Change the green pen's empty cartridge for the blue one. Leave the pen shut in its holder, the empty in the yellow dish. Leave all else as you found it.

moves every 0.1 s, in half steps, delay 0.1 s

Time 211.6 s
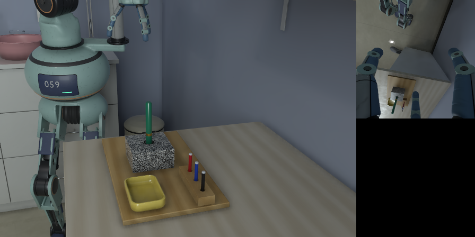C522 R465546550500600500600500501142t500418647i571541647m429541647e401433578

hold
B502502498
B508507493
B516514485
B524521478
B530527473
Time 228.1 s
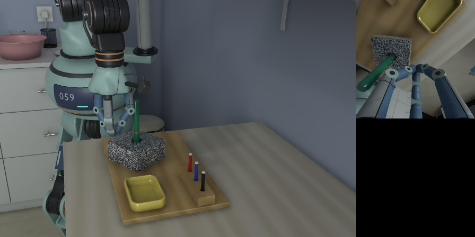C522 R463581436500600500417500445000t500493647i507504647m494505646e438460495

R472502551500402500500
R478502558500400500500
R490504560500402500500
R503508561502402501500
R518514560502400501500
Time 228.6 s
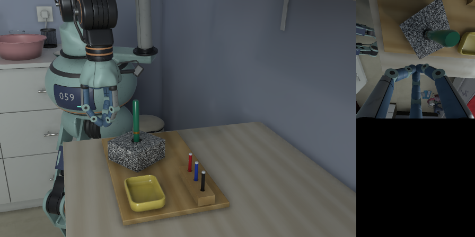C522 R457581451500600500495500400000t500493646i507504647m494505646e434453502

R532518557500402500500
R533518549500410500500
R528518538502424501500
R522530527502452501500
R515540516
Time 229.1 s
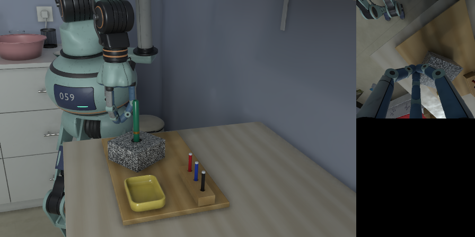C522 R464586465500600500573500432000t500493646i507504647m494505646e439451505

R510540508501498498500
R506530502
R502516501
R500506500
hold
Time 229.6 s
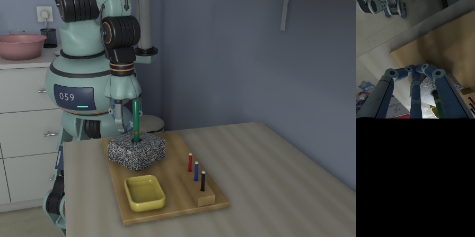C522 R466594467500600500578500437000t500493646i507504647m494505646e443456501

hold
R503500497
R507500494
R509500493
R508498495
R511500498499506502500
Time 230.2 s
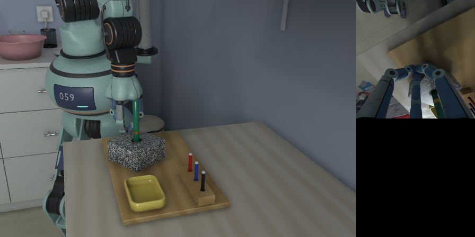C522 R467594466500600500578500437000t500493646i507504647m494505646e443457500

R517500500499514502500
R519500501500516500500
R521500501500518500500t500504498
R522500500500518500500i495500498
R522502500498518499500
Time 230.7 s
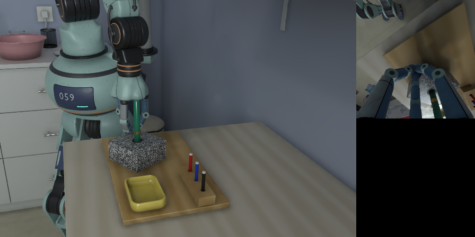C522 R471594466499600500570501429000t500492647i507502647m493503646e445458501

R522502498498516499500
R522502498501516498500
R523500496501518498500t500504498i496501498
R522500498500516500500
R516502497500510500500
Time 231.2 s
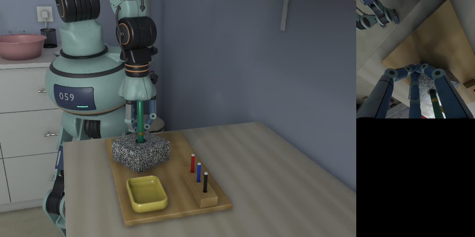C522 R476594466500600500557500418000t500492647i507502647m492502646e448458501

hold
hold
R495496502
R489486507
R489466507500506500500t500498499i501503499m499501499
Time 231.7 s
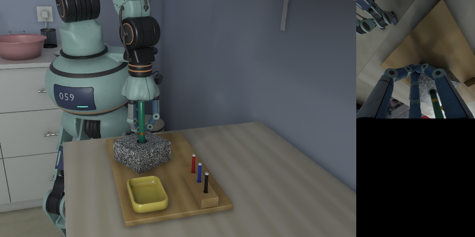C522 R477594466500600500554500416000t500492647i507504647m493503646e448458501

R492446503500514500500t500488499i509507500m491505500
R497424501500520500500t500482500i515510501m486507501
R500408500500526500500i513508501m488507501
R503400493500530500500t500493500i508504500
R504402482502536501500t500499500i503501500
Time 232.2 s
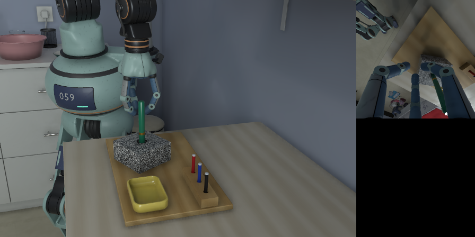C522 R476577467500600500541500409028t500476646i519513647m482510646e442448511

R509420460502558501500i500499500
R513436438500580500500t500501500
R517458427500584500500
R516474429500574500500t500501500
R512484447499556502500i500499500m501500500
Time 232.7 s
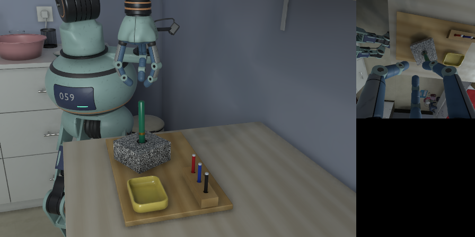C522 R478557455500600500484500401032t500475646i521513647m479512647e438445514

R506492468499534502500t500501501i499499500
R503496486500516500500
Rt500501500
hold
R500500500
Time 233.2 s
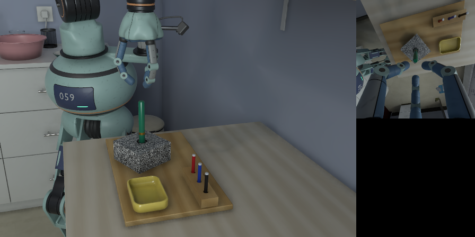C522 R480554447500600501455500411030t500477647i520512647m480512646e440449510

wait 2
R500508500500512500500
R497520501500528500500
R497538501500550500500
R499554502498572499500
R499564502500588500500
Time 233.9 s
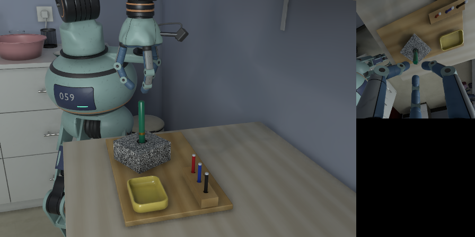C522 R480559447500600500437500422030t500477646i520512647m480512646e441450508

R499566502500594500500
R499564502499592502500
R499558502499584502500
R500542500498560499500
R500526500498536499500
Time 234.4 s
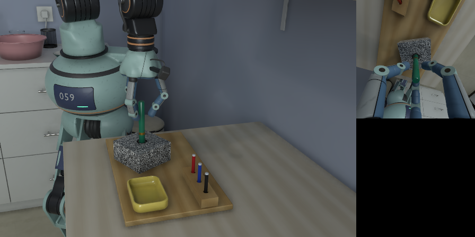C522 R479576448499600501400499494030t500477646i520512647m480512646e445457501

R500510500500518500500
R500502500500506500500
R500500500
hold
hold
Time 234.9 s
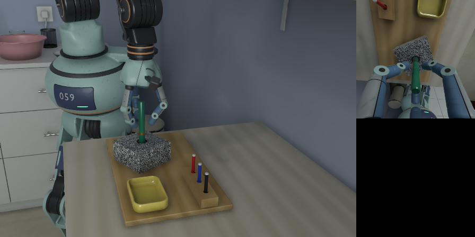C522 R479579448500600500401500512030t500477646i520512647m480512646e446458500

Rt500505500i496497500m504498500
R498502499500498500500
Rt500505500i495497500m504497500
Rt500505500i495497500m504497500
Rt500505500i495497500m504497500
Rt500505500i495497500m504498500
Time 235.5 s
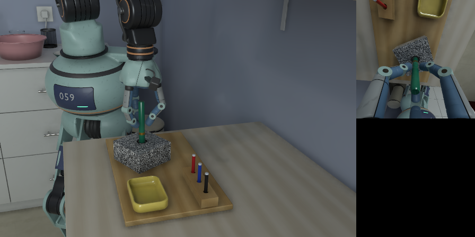C522 R479580447500600500401500511018t500484647i515509647m484509647e446458500

Rt500499500i495497500m505498500
R500500500i499499499m505498500
Rt500503499i497498498m501499499
R500498500t500509497i491495495m506496496
R500496500t500513495i486492492m511494493
R500494500t500511495
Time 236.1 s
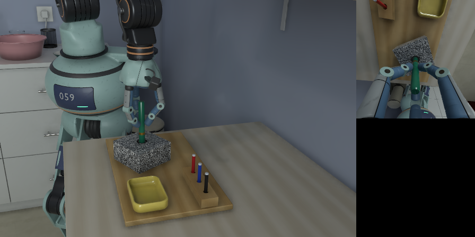C522 R479579447500600500401500511011t500485647i512507647m488506647e445458500

R500492500t500512494i486490491m512493492
R500492500t500513493i484489490m514491491
R500490500t500514493i483488489m515491490
R500488500
R499490502t500512494i486489491m512492493
Rt500510495i488490493m509494495
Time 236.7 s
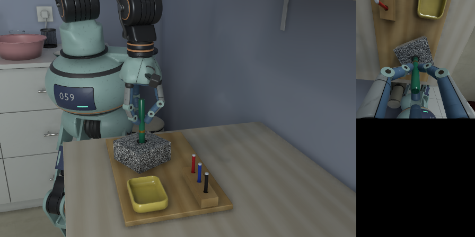C522 R479578447500600500401500511009t500486647i510507647m490506646e445457501

R500498500
hold
hold
hold
R500504500
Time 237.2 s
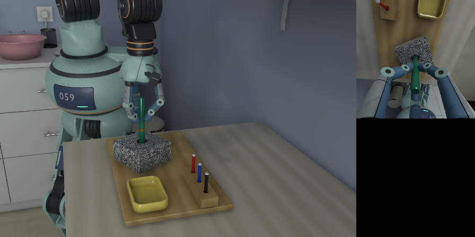C522 R479577447500600500401500511010t500486647i510507647m489506646e445457501

R500508500
R500510500
R500510500i489489492
R500512500
R500512500
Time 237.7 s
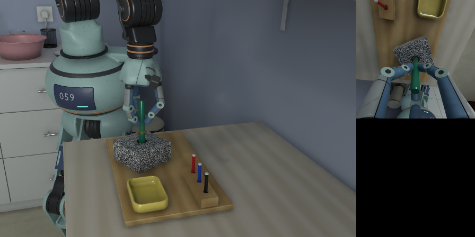C522 R479579447500600500401500511010t500486647i511507647m489506646e445458500

R499512502t500512494m511494494
R499514502t500513494i487489492m512493493
R500516500t500514493i485488490m513492492
R500518500i484487490m514492492
Ri485487490
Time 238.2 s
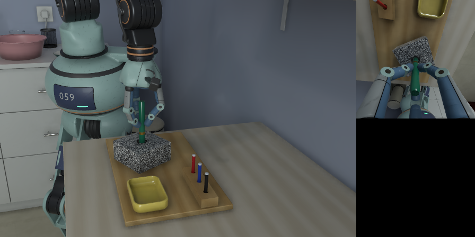C522 R479580447500600500401500511009t500486647i511507647m490505645e446458500

Ri483490490m514492492
hold
hold
hold
Ri485487490
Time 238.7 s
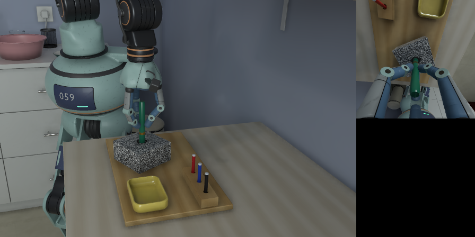C522 R479581447500600500401500511008t500486647i509508646m491506645e446459499

hold
R499510502500494500500
R499506502500482500500
R500504500502474501500
R500502500502472501500
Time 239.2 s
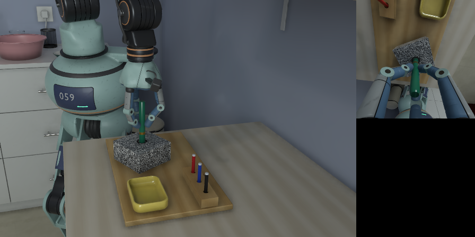C522 R479581448500600499400500505009t500486647i509508646m490505645e446458500

R500500500500472500500
R500498500500472500500i485486490
R500496500500478500500
Rt500511495i490488493m509495495
hold
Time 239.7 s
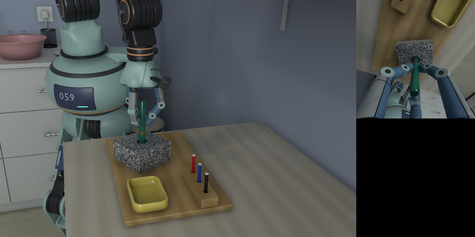C522 R479580447500600500402500480009t500486647i510508647m491505645e446458500

hold
hold
R500500500500450500500
R500500500500400500500
R500500500500384500500i488488492m510494495
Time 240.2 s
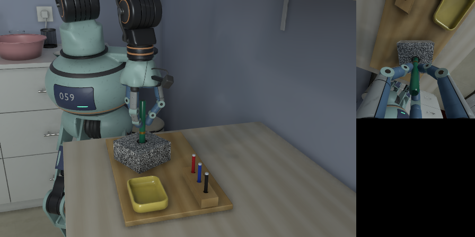C522 R479580447500600500406500465009t500485647i510507647m491506645e445458500

R500500500502384501500t500513494i487487491m511493494
R499500502502382501500t500515492i485486489m513492492
R500500500500382500500
R500500500500382500500
R499498502500382500500
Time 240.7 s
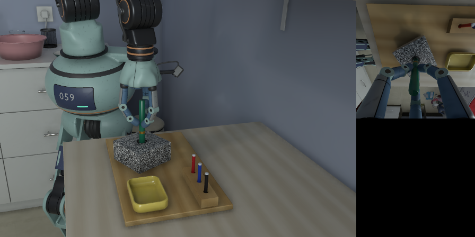C522 R479580447500600500489500401009t500486647i510507647m491505645e446458500

R499498502500382500500
R499500502500390500500
R499500502502432501500
R499500502502476501500
Ri485484488m514492491
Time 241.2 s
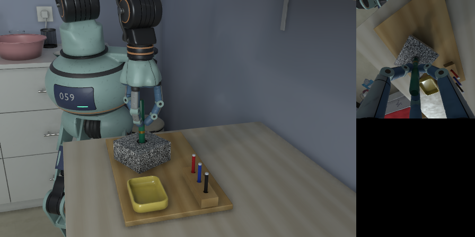C522 R479580447500600500575500434009t500486647i510508647m491505645e446458500

R499500502500500500500
hold
R499500502500494500500
R499500502500452500500
R499500502500406500500
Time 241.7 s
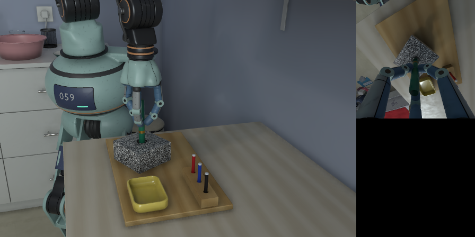C522 R480580447500600500581500441009t500486647i509508647m490505645e446458500

R497500501500388500500t500514493i486483488
R497500501500382500500
R499500502500382500500
R499500502500382500500
R498498499500382500500
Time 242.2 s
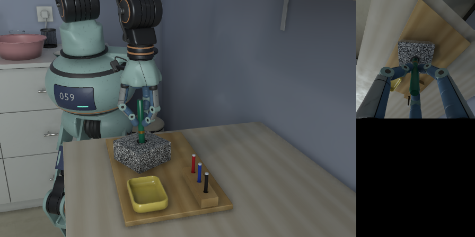C522 R480580448500600500591500542009t500485647i510507647m491505645e446458500

R498498499500380500500
R498500499500382500500
R498500499500390500500
R500500500500432500500
R500500500500476500500
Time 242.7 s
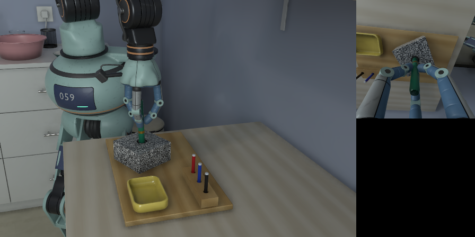C522 R479579448500600500509500600009t500485647i510507647m491505645e445458500

Rt500513494i488485491m510495494
Rt500511495i491487492m508496496
Rt500509496i492492495m506497497
Rt500503499i497497498m502499499
Rt500499500i500501500m499500500
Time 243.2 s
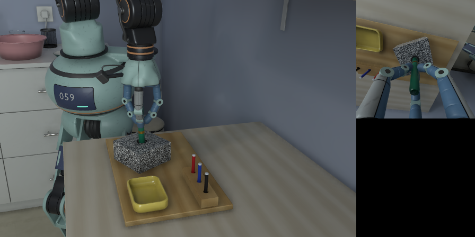C522 R479579448500600500504500600010t500485647i511507647m490506645e445458500

R500500500500498500500t500497500i502501500m497501500
Rt500495499i504502499m496502499
R500500500500500500500t500492499i510505499m491505500
Rt500495499i508504500
Rm495503502
Ri501500500m498502501
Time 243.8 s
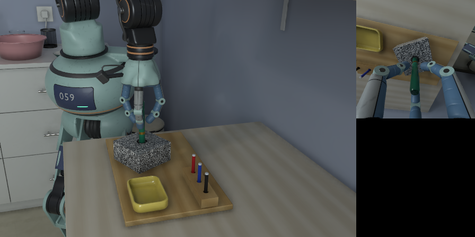C522 R479579448500600500503500600027t500476647i519511646m483510645e445458500

Rt500501500
hold
hold
hold
R500500500500548500500
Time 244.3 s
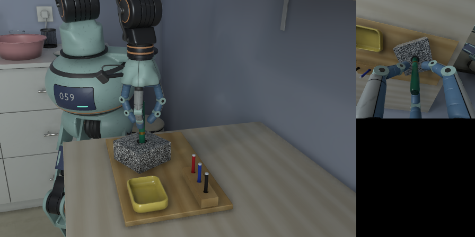C522 R479579448500600500503500600029t500477646i520512646m481512646e445458500

R500500500500598500500
R500500500500614500500
R500500500500614500500
R500500500500616500500
R500500500500614500500
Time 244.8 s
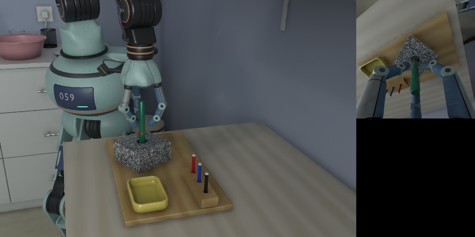C522 R479579448500600500574500568029t500477646i520512646m481512646e445458500

R500500500500616500500
R500500500500616500500
R500500500502614501500
R500500500502616501500
R500502500500614500500
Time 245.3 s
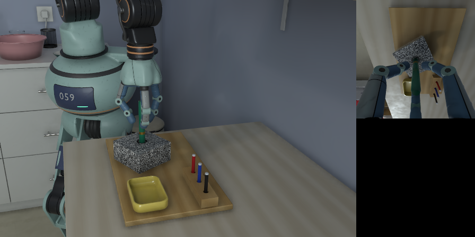C522 R479579448500600500594500466029t500477646i520512646m481512646e445458500

R500500500500616500500
R500500500500616500500
R500500500500616500500
R500500500500616500500
R500500500500616500500
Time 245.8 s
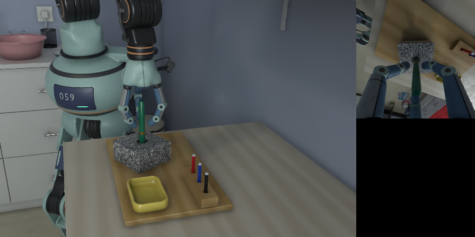C522 R479579448500600500513500401029t500477646i520512646m481512646e445458500

R500500500499616502500
R500500500499614502500
R500500500500614500500
R500500500500616500500
R498500499500614500500
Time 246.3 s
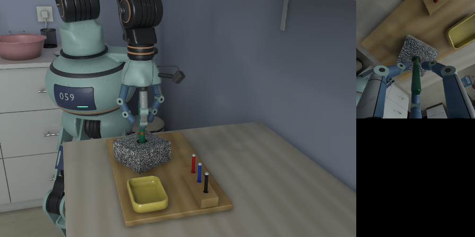C522 R479579448500600500418500443029t500477646i520512646m481512646e446458500

R500500500500614500500
R500500500500616500500
R500500500499608502500
R500500500499566502500
R500500500500524500500
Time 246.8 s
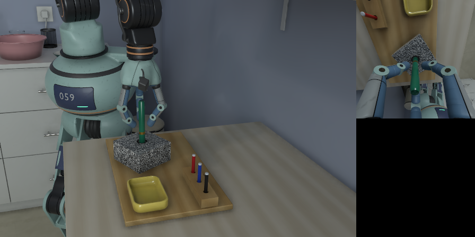C522 R479579448500600500410500544029t500477646i520512646m481512646e445458500

R500500500
hold
R500502500
R500512500
R500526500
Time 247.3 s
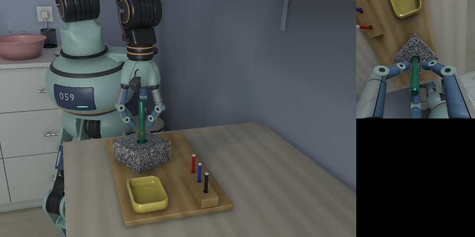C522 R479580448500600500415500553029t500477646i520512646m481512646e445458500

R500536500
R500538500
R500532500
R500522500
R500516500
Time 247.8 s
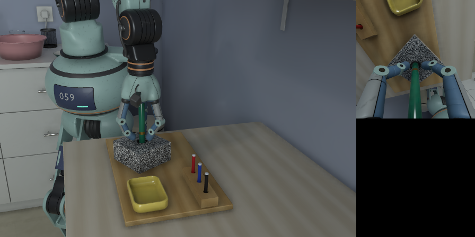C522 R479589448500600501415499553029t500477646i520512646m481512646e448463496

R500514500
hold
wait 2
R499512502
R499516502
R499520502
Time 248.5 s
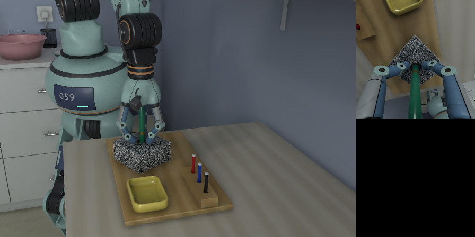C522 R479590447500600500415500553029t500477646i520512646m481512646e448464495

R499524502i500500501m499500501
R499528502
R499534502t500499501
R499538502
R499542502i501500501
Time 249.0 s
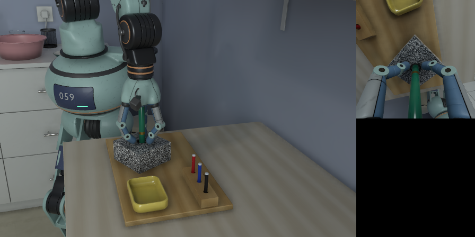C522 R479590447500600499415501553029t500477646i520512646m480512646e448464495

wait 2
Ri501499502
Rt500503499i497497499m503497499
Rt500508497i491494496m509494496
Rt500512495i485491493m515491493
hold
R494528504t500495503i507504504m492504504
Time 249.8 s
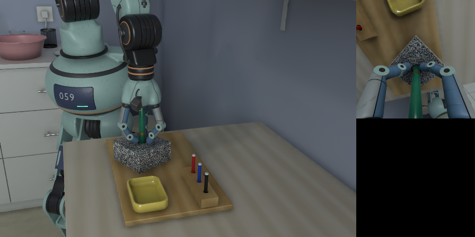C522 R480591447501600499415502553016t500482644i513508643m487508643e448464495

R497516503t500489505i510507505m490507505
R499502502t500490504i510507505m490507505
R499500502t500491503m493505503
Rt500493502i506504502
Rm496502501
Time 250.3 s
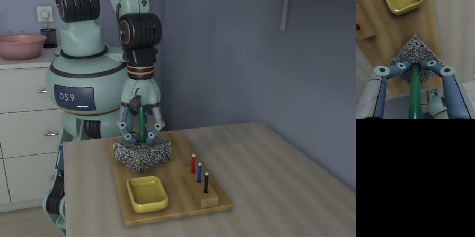C522 R479590447500600500415500553030t500477647i519511647m480512647e448464495

R500500500t500497501m497502501
hold
Rt500499500m501500500
Rt500502499i499500500m502499499
Rt500503499i499499500m503498499
R500498500t500503499i498499499
R500490500
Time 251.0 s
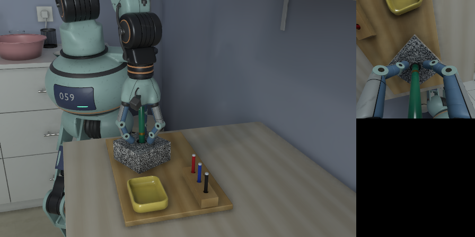C522 R479590447500600500415500553033t500475647i522513648m479512647e448464495

R500478500i498499499
R500464500
R502458501
R502466501
R500478500t500505500i496497500m505497500
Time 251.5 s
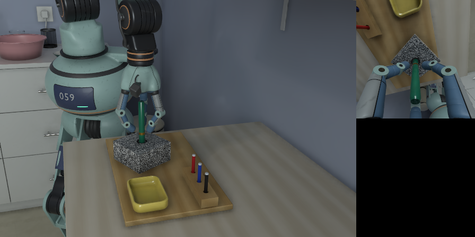C522 R480582447500600500415500553031t500476647i520512647m480512647e446460499

R500490500
Rt500505500i496498500m505497500
Rt500505500i496498500m505497500
Rt500505500i496498500m505497500
Rt500505500i496497500m505497500
